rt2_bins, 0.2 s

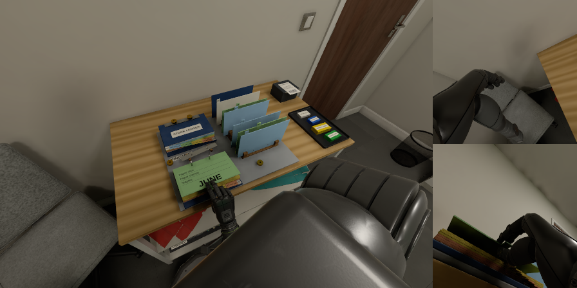R 299 -213 64, 96 -27 -9, 8 -4 100, 1, tips 15 39 124, 25 54 126, 6 55 126, -10 43 56, -22 42 51. L 523 174 441, 0 0 -100, -100 0 0, 96, tips 15 12 123, 21 -106 124, 4 -106 125, -13 -107 122, -28 -104 102. Base. Head -38 50. Camera 52 -47 663, 50 -40 -77, -62 -79 0

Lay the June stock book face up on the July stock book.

0 126 128 129 128 128 128 243 128 127 128 128 129 128 128 129 128 128 128 128 128 128 128 128 128 128 128 128 128 0 128 128 128 128 128 128 128 128 128 128 128 128 128 128 128 128 128 128 128 128
